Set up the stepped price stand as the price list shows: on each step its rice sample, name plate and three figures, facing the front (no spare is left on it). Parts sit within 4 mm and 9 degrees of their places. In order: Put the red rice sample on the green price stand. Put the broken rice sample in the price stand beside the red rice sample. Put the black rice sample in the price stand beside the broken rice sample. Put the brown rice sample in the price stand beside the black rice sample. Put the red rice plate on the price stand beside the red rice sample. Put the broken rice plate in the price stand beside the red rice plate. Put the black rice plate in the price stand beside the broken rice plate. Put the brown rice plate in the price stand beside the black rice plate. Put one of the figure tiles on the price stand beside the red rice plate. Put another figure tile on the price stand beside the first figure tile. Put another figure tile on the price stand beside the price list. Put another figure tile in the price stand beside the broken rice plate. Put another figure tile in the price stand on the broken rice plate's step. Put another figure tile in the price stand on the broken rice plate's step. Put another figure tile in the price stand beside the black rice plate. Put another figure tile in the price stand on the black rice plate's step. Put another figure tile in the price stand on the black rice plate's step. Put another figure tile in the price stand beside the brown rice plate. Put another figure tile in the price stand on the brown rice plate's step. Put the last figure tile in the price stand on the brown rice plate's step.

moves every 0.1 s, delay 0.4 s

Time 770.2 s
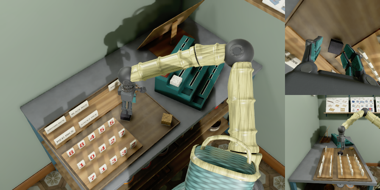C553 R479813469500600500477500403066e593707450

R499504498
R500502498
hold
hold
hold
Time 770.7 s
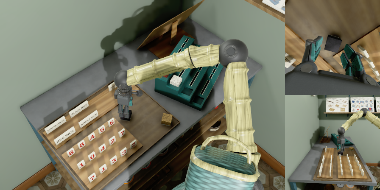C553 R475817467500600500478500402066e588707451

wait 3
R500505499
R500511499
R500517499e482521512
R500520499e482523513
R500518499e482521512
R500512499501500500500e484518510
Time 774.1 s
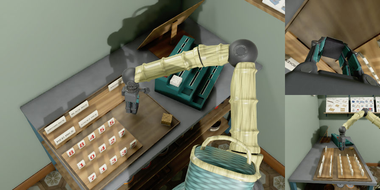C553 R488813472500600500475500403049e605707450

R548478518500505499500e527509498
R546478517500505499500e524509498
R543480516501505499500e520508498
R536484513501504499500e512508500
R530488511500503499500
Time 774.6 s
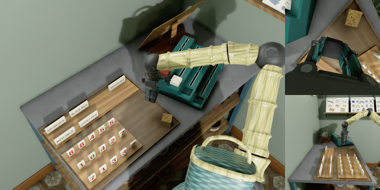C553 R513801482499600500465500406049e631708444

R526494510500503499500
R525500509500503499500
R531503511500503499500
R538506513500504500500e510516505
R538510513501504500500e510519506
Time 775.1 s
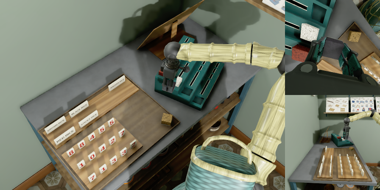C553 R533792490500600500458500409049e648712438

R534516512501504500500
R523521508500502499500
R514523504
R508522501
R504519499
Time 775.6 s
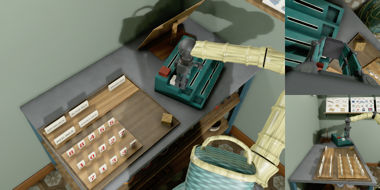C553 R551796496499600500453500412049e662721435

R502513498e482503515
R501508499
R501504499
hold
R500499498
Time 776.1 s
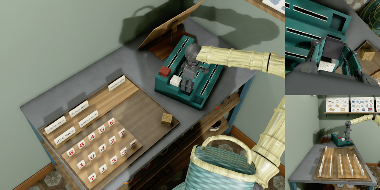C553 R557807499500600500452500412049e664725436

hold
hold
hold
hold
hold
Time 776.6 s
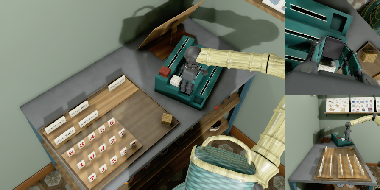C553 R557809499500600500452500412049e664726437

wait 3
R502502499500501500500
R502504499
R502505499
R501505499
R501504499
R501503498
R501503498
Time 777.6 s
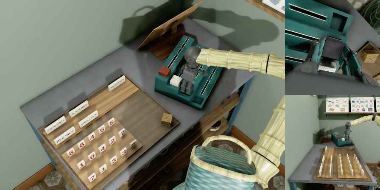C553 R557810499500600500451500413049e664726437

R501504499
R501505499
R501505498
R501504498
R501503499
